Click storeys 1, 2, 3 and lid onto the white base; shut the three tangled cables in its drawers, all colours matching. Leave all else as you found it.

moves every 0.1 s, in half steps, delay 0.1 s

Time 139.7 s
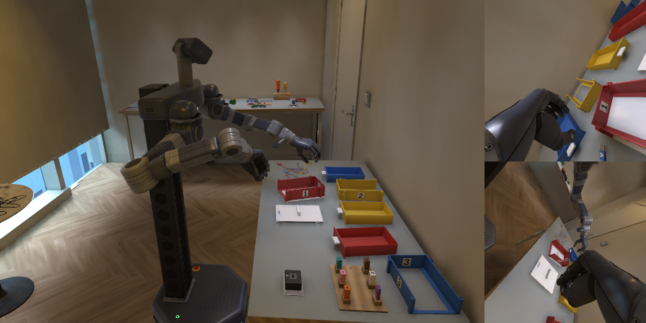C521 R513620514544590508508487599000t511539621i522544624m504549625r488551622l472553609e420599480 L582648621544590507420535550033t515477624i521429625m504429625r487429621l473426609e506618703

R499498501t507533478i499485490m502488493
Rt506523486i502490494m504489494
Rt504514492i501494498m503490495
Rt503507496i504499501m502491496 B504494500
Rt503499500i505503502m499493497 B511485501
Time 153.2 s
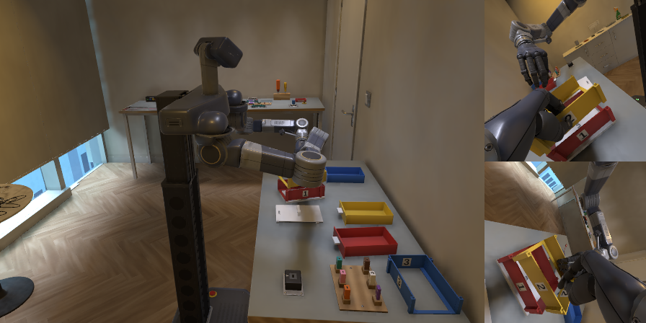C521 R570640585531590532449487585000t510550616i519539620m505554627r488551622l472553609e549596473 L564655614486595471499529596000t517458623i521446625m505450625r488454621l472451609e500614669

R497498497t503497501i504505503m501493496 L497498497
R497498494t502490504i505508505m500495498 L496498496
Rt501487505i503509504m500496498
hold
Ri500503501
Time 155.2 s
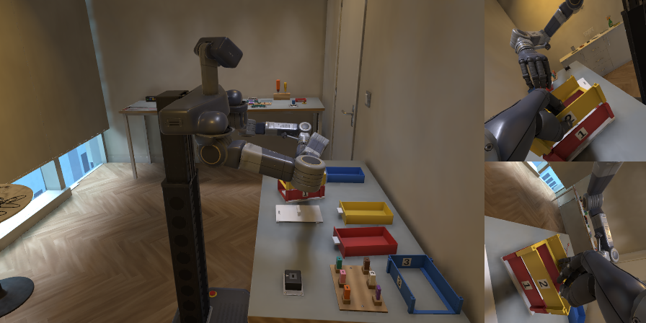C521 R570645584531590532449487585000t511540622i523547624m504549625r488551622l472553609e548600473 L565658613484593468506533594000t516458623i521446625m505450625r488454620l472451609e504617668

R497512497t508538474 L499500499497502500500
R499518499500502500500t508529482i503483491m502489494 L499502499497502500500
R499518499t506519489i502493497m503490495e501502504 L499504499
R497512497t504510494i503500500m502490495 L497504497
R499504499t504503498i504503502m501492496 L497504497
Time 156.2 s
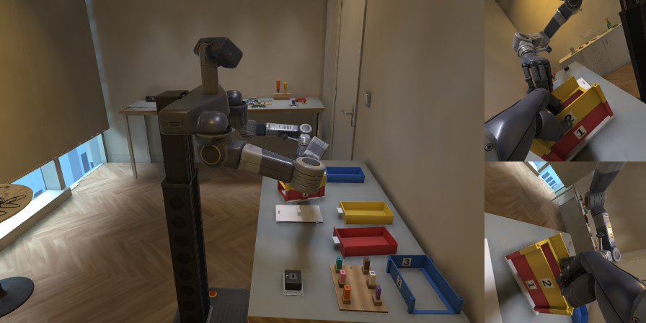C521 R570649584531590531450487586000t511538621i525549625m503550625r488551622l472553609e548601473 L565660613483593468507534594000t516458623i521446625m505450625r488454620l472451609e505618667

Rt505528487i496485492m501492495
Rt509542473i496476485m502487492
R499502499t508537475m501487493
R499510499500498500500t508528482i503484491m502489494 L496500498t500459473i497533479r501504498
R499512499t506519489i502494497m502489494 L496502498
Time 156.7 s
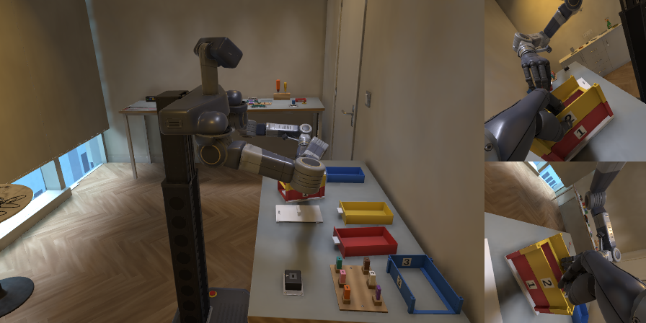C521 R570650584531590531450487586000t510549617i520537619m504554627r488551622l472553609e548601473 L565660613483593468507534594000t516458623i521446625m505450625r488454620l472451609e505618667

R499508499t504509495i503501502m500490495 L497504497
R499504499t504502499i504504503m501492496
R499502499t503495502i505507504m500494498 L497506497
R499502499t501488504i503511505m500497499 Le504496502
Ri502510504
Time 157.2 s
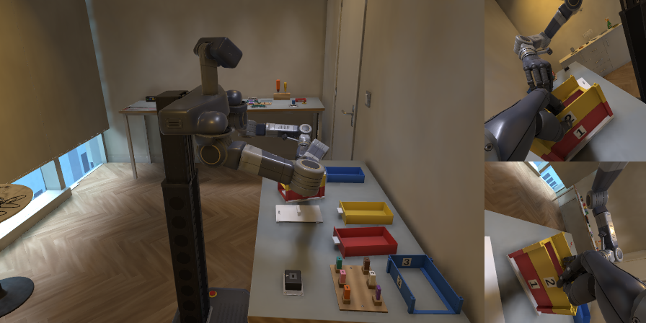C521 R570652584531590531449487585000t510546618i522540622m503552626r488551622l472553609e548603474 L565660613483593467507534594000t516458623i521446625m505450625r488454621l472451609e504618667

hold
Rm501498499
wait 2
R500504503
R498506504t502499501
hold
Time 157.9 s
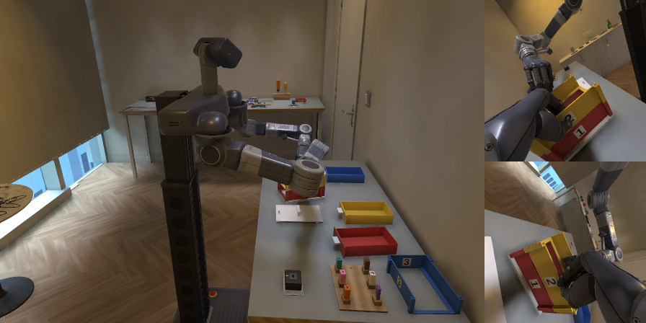C521 R570652584530590531449487585000t510538621i522542622m504550626r488551622l472553609e548603474 L565660613483593467507534594000t516459623i521446625m505450625r488454621l472451609e505617667

hold
hold
R500506503 L497506497
R500508503 L497508497
Ri502508503
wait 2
R500510503
R501512504
Rt502500500
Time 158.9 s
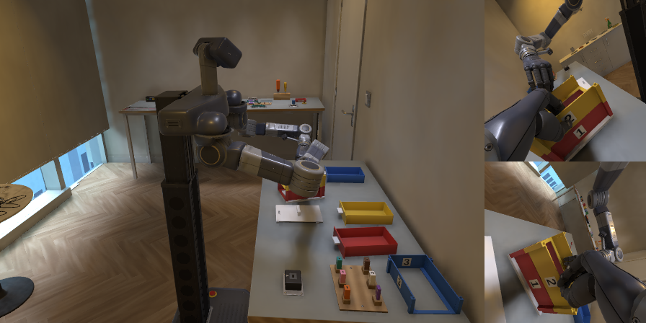C521 R570652584531590532449487585000t510537621i521541621m504550625r488551622l472553609e548604474 L565660613483593467507534594000t516458623i521446625m505450625r488454621l472451609e505617667

Ri503508504
hold
hold
R498510504i503505503m500496500r500496500l500495500 L496510496
L496512496
hold
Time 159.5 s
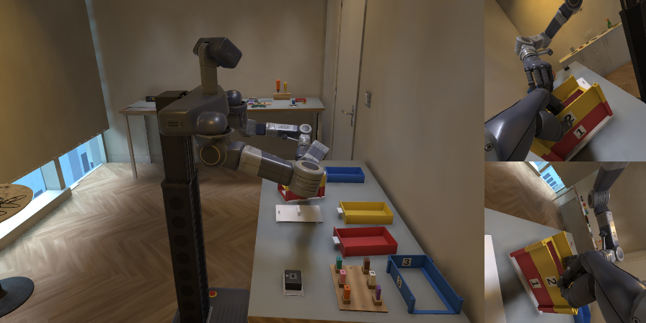C521 R570653584531590532449487585000t510537621i521540622m504550625r488551622l472553609e548604474 L565660613483593468507534594000t516459623i521446625m505450625r488454621l472451609e505617667

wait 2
R499510501
R499512501
R499512501
Rt503509498i502503502m501495498
Rt504511497i501502501
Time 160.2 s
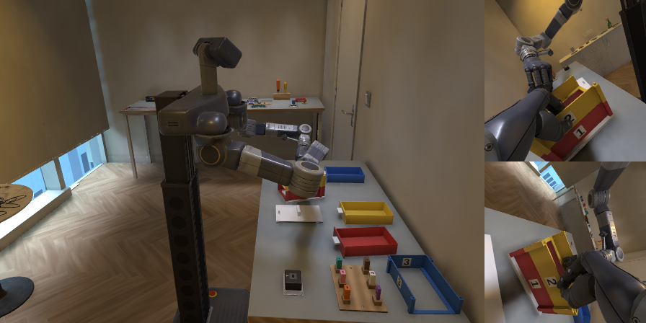C521 R570653585531589532449487585000t510536622i521539621m504549626r488547622l472548609e548605474 L565660613484593467507534594000t516458623i521446625m505450625r488454621l472451609e505617667

Rm501493497
Rt505511497i500501500m500493496
Rt505511497i500499500m500492496
R499508501t506512497
R499510501t506513496i499499499m501491495
R499512501t506514495
Rt506515495i499498499
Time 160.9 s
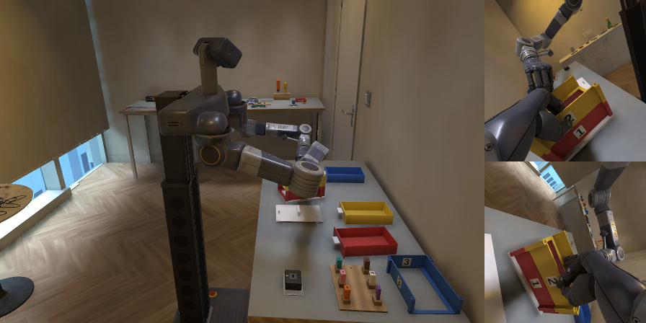C521 R571654584531590532449487585000t510539622i522539621m503550626r488547622l472548609e547605474 L565660613483593467507534594000t516458623i521446625m505450625r488454621l472451609e505617667

Rt507516495i499497499m502490495
Rt507517494m502489494
Rt507517494i498496498
Rt506519493i498495497
Rt507520492m503488494
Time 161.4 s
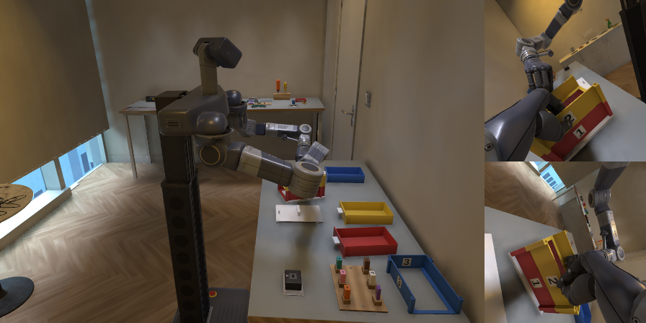C521 R571654584531590532449487585000t510540622i522539622m502550626r488547622l472548609e547605474 L565660613483593467507534594000t516458623i521446625m505450625r488454621l472451609e505617667

Ri498494497
R498512504t508521491i500492496
R500514506t508522490m503487493
Rt508523490i499492495
Rt508524489i499492495
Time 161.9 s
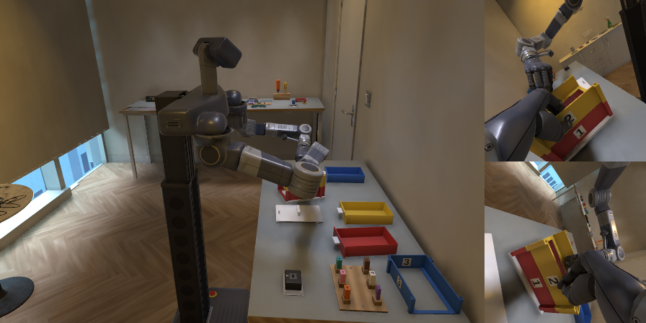C521 R571654584531589532450487585000t509541621i520538621m503551626r488547622l472548609e547605474 L565660613484593468507534594000t516459623i521446625m505450625r488454621l472451609e505617667

Rm501486492
Rt508525488i499492495
Rt508526488i499491495m500485492
R496514504t508527487
R496512504t508528486i499490494m498484491
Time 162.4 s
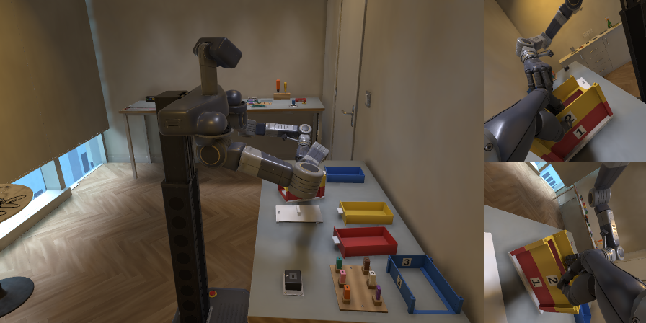C521 R571654584531589532450487585000t510541621i520538621m507551627r488547622l472548609e547606474 L565660613483593468507534594000t516459623i521446625m505450624r488454621l472451609e505617667

R497508503 L499506496
R499504501500500500500t509529485i498489493 L497504497
R499502501t509530484m500483490 L499500499
R500500500t509531483i498488493m501482490 L499498499
Rt509531483
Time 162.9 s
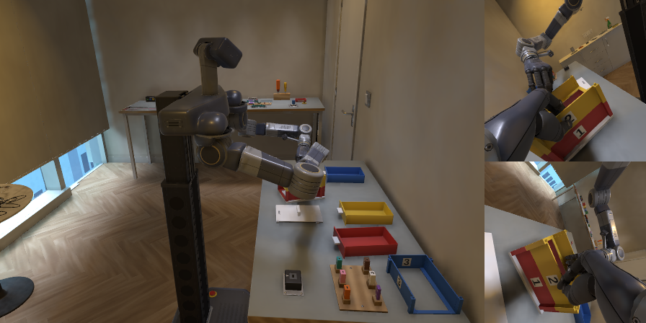C521 R571654584531589532450487585000t510542621i520537620m505552627r488547622l472548609e547606474 L565660613483593468507534594000t516459623i521446625m505450625r488454621l472451609e505617667

Rt510532482i498488492m501480489
Rt510533482i498487492
Rt510534481m503479488
R497500500t505517492i499490494m500496497
Rt499485500m499511500
Rt499479499m501511500
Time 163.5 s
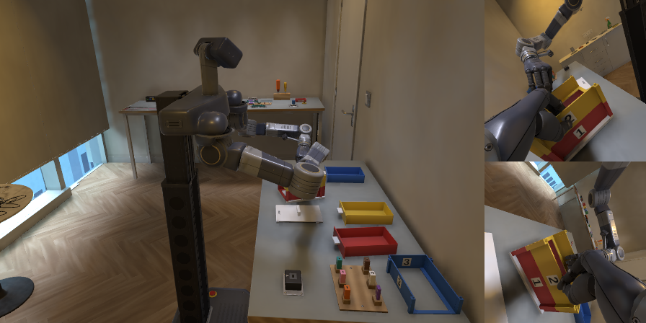C521 R571654584531589532450487585000t509543621i520537620m503553627r488547622l472548609e547606474 L565660614483593468507534594000t516459623i521446625m505451625r488454620l472451609e505617667

Rt500481498m502511499
Rt501490502i499496497m501505500
Rt502499503m500501499
hold
Rt502503502m500499499
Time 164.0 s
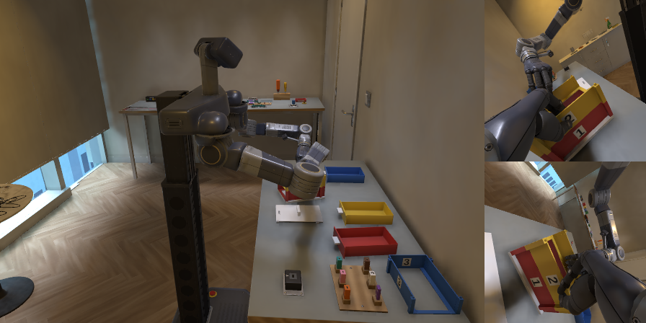C521 R571654584531589532450487585008t508524622i518529615m504564627r488547622l472548609e547606474 L565660613483593468507534594000t516459623i521446625m505450625r488454621l472451609e505617667

Rt502502501
hold
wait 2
R499478499t502501500e506482503 Lt499477490i499518492m500508496r501502499
R497456494 Lt501500500i500501500m500501500r500501500
R491448478500502500500 Lt500501500i501498500m500499500r500499500l500498500
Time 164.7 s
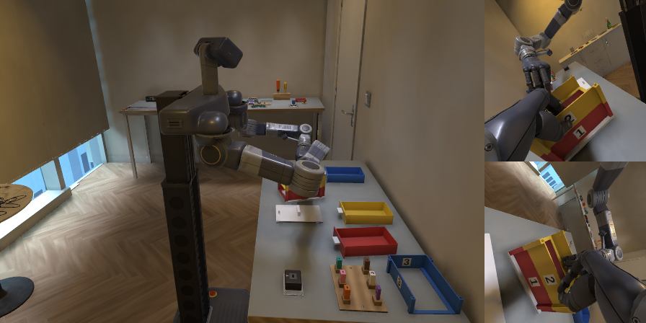C521 R571651584531589532450487585007t508525623i518530616m504564626r488547622l472548609e548604474 L565660613483593468507534594000t515459623i517446625m504450625r488454621l472451609e505617667

R489452456500506500500 L497496497t501502499i503497500m500497499r500497500l500497500
R483462429500510500500e476474433 L497480497t500503499i501497499m500496499r500495500l500495500
R476474407500514500500e459476412 L497458497t499508500i501493500m500489500r500492499l500487500
R474478399500514500500e447484408 L500442492t499517501i501485500m500483501r500481501l500481500
R475478397500514500500e438488413 L508440485501496501500t499513502i501488501m500485501r500484500l500486500
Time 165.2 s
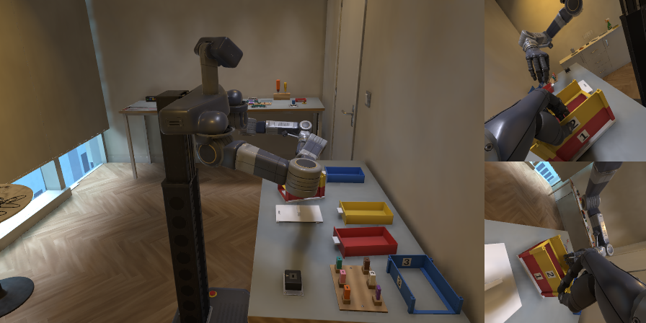C521 R568641569534589529456487589007t508525623i518530616m504564626r488547622l472548609e542596458 L565656613483593467507534594006t516464623i520441625m504444624r488449621l472445609e505615668

R477480399500514500500e431488420 L522452465501484501500i500493500r500488501l500490500
R478480400500514500500e422492425 L536466445500472500500r500493500l500495500
R478480400499514501500e413496428 L545472431500468500500
R475480400499514501500e405498433 L549474424500466500500r500497500
R477480399500514500500e397500443 L552476421500464500500
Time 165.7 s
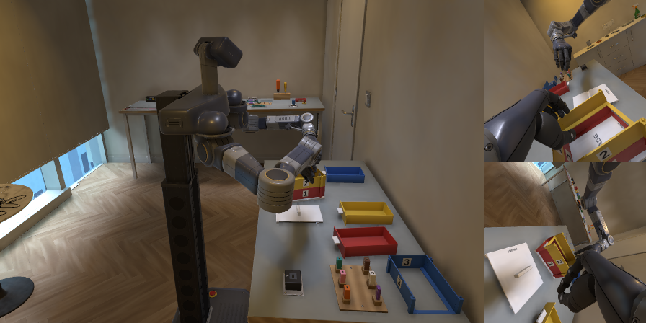C521 R561635538538589524470487595007t508525623i518530616m504564626r488547622l472548609e521593435 L575643600489593466487533594032t515477625i521430625m504429626r487429621l472427609e508611669

R477478399500514500500e394502454 L551478423500464500500
R477478399499514501500e392506464 L548488425501464499500
R477480399499514501500e392508475 L548500428501464499500
R477480402499514501500e394508483 L545514431500464500500
R478480400499514501500e401510494 L542528436500464500500
